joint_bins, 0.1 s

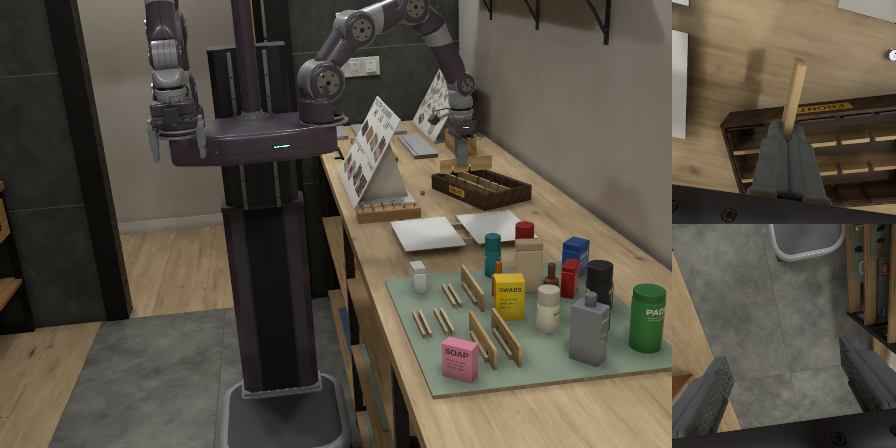R joints -5 -9 22 126 0 41 5, 306 -165 316, 0 0 -100, 0 100 0, 94. L joints 105 40 22 90 1 28 -13, -48 593 138, 1 0 -100, -100 -4 -1, 5. Torso joints 857. Base. Camera 1940 48 705, -94 8 -34, 11 99 -7

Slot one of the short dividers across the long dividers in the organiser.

128 128 128 128 128 128 128 255 137 138 123 115 128 136 130 0 128 128 128 128
